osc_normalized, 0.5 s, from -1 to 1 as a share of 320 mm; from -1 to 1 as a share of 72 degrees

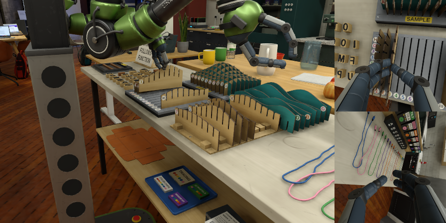R 336 -488 286, 57 -58 -59, 41 -42 81, 12, tips 0 -15 145, 12 14 147, -12 14 147. L 329 192 139, 28 21 -94, 19 -97 -16, 0, tips 0 9 144, 12 -6 146, -12 -6 146. Base. Camera -100 -905 381, 35 86 -36, 92 -38 -1

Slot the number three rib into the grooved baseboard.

[0.000, 0.000, 0.000, 0.000, 0.000, 0.000, 0.80, 0.000, 0.000, 0.000, 0.000, 0.000, 0.000, 0.000, 0.000, 0.000, 0.009, 0.002, -0.035, -0.007, 0.004, 0.007, 1.00, 0.000, 0.000, 0.000, 0.000, 0.000, 0.000, 0.000, 0.000, 0.000, 0.000, 0.000, 0.000]
